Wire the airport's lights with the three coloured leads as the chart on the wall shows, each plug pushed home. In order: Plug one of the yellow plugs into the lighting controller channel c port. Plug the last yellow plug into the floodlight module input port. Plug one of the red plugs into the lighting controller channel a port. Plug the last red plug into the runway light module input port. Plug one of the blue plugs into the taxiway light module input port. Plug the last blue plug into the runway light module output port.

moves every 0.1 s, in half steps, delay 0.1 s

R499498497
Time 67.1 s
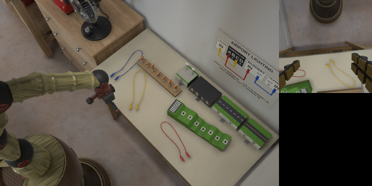C562 R434826402499600500439500579132e363696353

B502499500
B506496500
B512492500
B518488500
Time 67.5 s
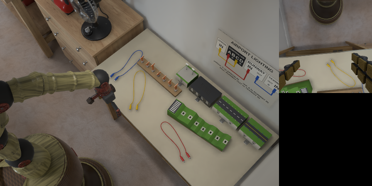C562 R436826402500600500439500579132e366696354

B524484500
B529480500
R499496497 B534476501
B538473501
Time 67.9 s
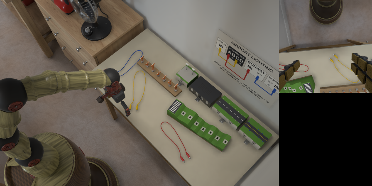C562 R450826403499600500439500579132e380696354

B542471501
B544470500
B545469500
B546469500
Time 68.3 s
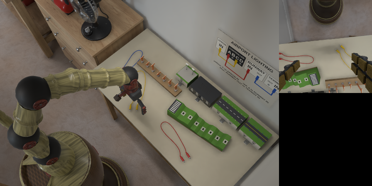C562 R471826404499600500439500579132e400696355

B546469501
B545469501
B543471500
B540473500
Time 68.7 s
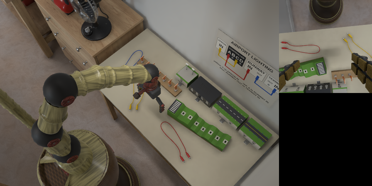C562 R493826406499600500439500579132e422696357

B536476500
B531478501
B526482500
B521486500
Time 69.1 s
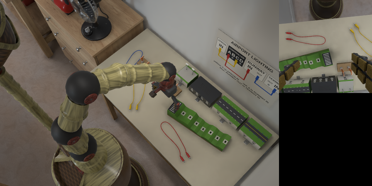C562 R508826406499600500439499579132e437696357

B515490500
B509494500
hold
hold
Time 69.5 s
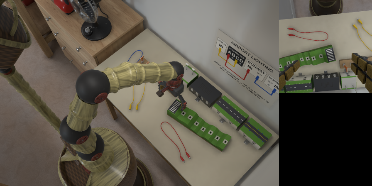C562 R514826407499600500439499579132e442696358

hold
hold
hold
hold
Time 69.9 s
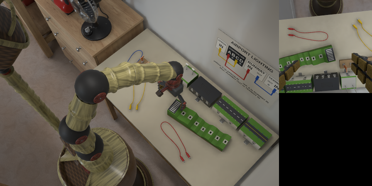C562 R513826407499600500439500579132e443696358

hold
hold
R483512502500514500460
R464528508500530500460
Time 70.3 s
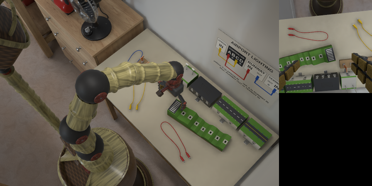C562 R512826407499600500441500581132e443696358

R442546515500556500460
R433554519501576498500
R430556521503588499460
R433554519503592499460
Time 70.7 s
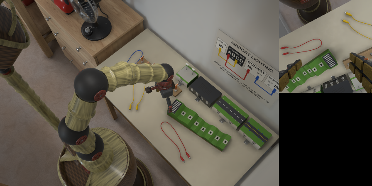C562 R500837411500600500486500599117e441697361

R439550517502594501460
R442548515502594501460
R444546516502594501460
R442546515503594499460
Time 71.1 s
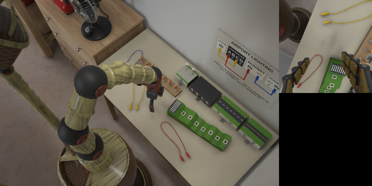C562 R488848415500600499550501587080e441699365

R442548515503594499460
R441548516503594499460
R437552516502594501462
R434556517502592501500
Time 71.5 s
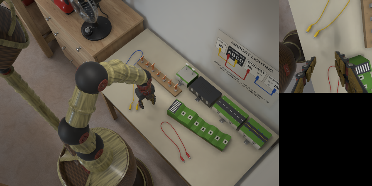C562 R476859418501600499592500538044e440703371

R434556517502582501500
R439554517504570502500
R447548515504546502500
R460538511502524501500
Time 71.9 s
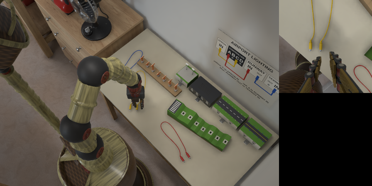C562 R464870422500600499600500491024e440708380

R479520505
hold
hold
R499496497502500501500
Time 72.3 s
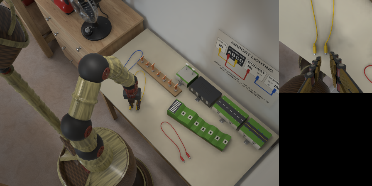C562 R461873423500600499599500487024e440709383

R499498497
hold
R501506507
R504518522
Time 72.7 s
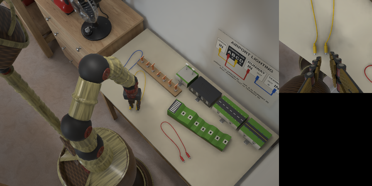C562 R461874423500600500599500487024e440710383

R505534532
R508544532
R507548522
R503544511
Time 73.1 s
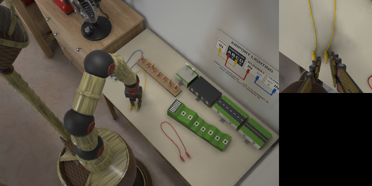C562 R462883430500600499599500487024e444717393

R499534502
R497524496
R499514497
hold
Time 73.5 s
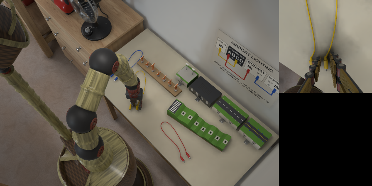C562 R462888430500600500599500487024e446721397

hold
hold
R501502498500500500490
R501500498500500500490
R499500497500500500490
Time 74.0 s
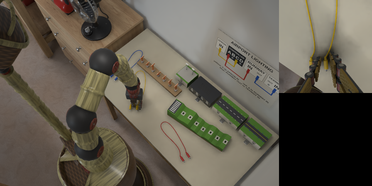C562 R462888430500600500599500487024e446721397

hold
R499500497500500500482
hold
hold
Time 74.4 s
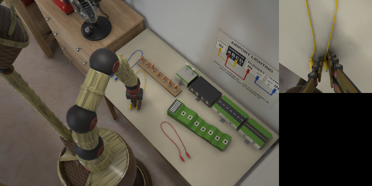C562 R462889430500600500599500487011e446721397

hold
hold
hold
R499494497
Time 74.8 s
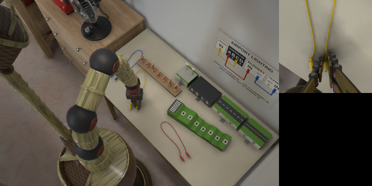C562 R462889430500600500599500487010e446721397

R502478496502498501500
R511456497502494501500
R531434494500480500500
R554424492498462499500
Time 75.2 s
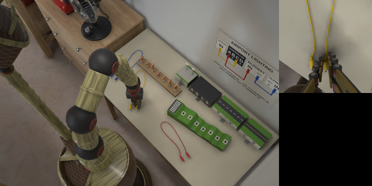C562 R464883430499600501600501490010e445716392

R575428490498446499500
R590438489498436499500
R592452488498432499500
R590462489498430499500
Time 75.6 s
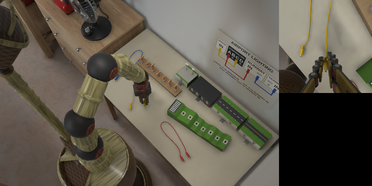C562 R479870429499600500596501528010e449711383

R587470490498428499500
R585474489498428499500
R583478490501430498500
R581480489501430498500
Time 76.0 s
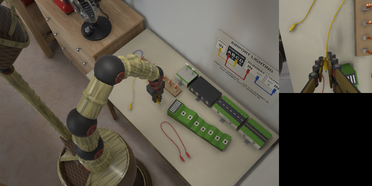C562 R497865427499600500571501571010e456711381

R579484488499430497500
R580486490498430499500
R582490491498430499500
R584494491500430500500
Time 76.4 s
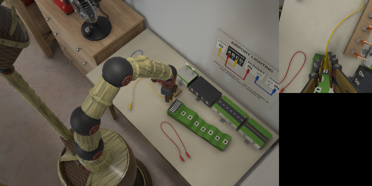C562 R513862426499600500529501596010e464714380

R585496489501430498500
R587502490501430498500
R592508490499430497500
R594520493499432497500
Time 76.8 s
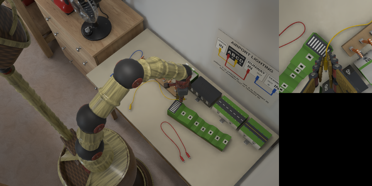C562 R531862425499600500481500598010e473719381

R586540496501436498500
R571558499501444498500
R546564502501458498500
R527562505499470497500
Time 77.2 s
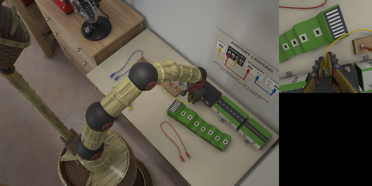C562 R547872425499600500442500582010e485730384

R511554506
R504542505501494498500
R503522504
hold
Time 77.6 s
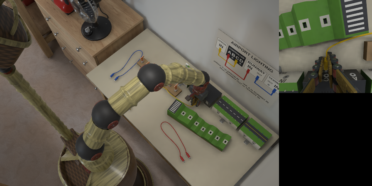C562 R550882426500600499434500575010e490737386

hold
hold
hold
hold
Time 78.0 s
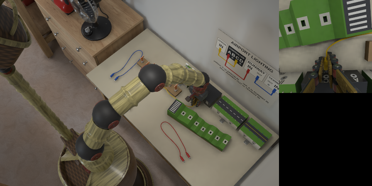C562 R550883426500600500434500576010e489737386

R497494496
hold
hold
hold
hold
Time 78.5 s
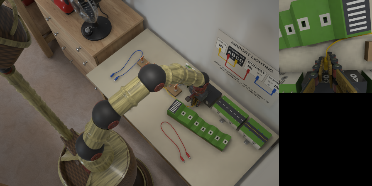C562 R550882426500600500434500576010e489737386

R508498506501498498500
R514498512502496496500
R516498513
R513496509
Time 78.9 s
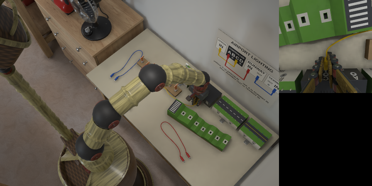C562 R552883428501600500433500574010e490738387

R511494508
R510494507
R511492508
R515490510
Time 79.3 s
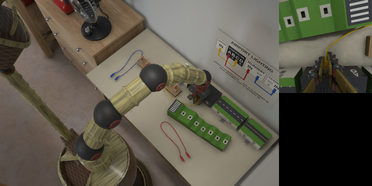C562 R553883429500600500433500574010e491739388

R517490511
R516490513
R518490514
R513490509
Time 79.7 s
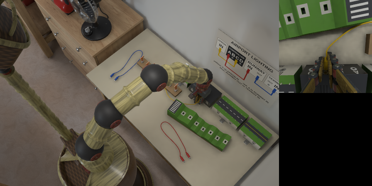C562 R554882430499600499433500574010e492740389

hold
hold
R507494504
R502498501505500496514
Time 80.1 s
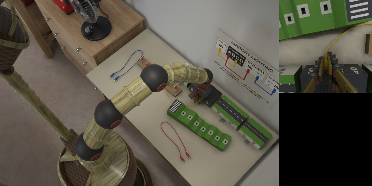C562 R554882430500600499433500574010e492741389

R500498500
hold
hold
hold
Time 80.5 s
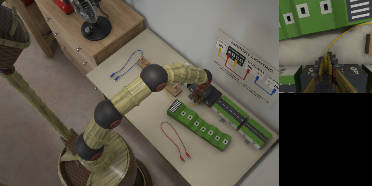C562 R555883431501600501433500574014e491740388

R497498496500500500500
hold
hold
R496492498
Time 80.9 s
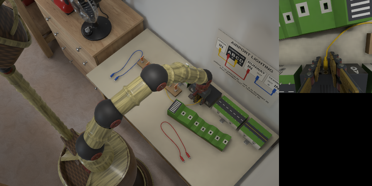C562 R555883430501600501433500574024e491739388

R495474497
R488452493500504500500
R463432489500522500500
R432426487500544500500
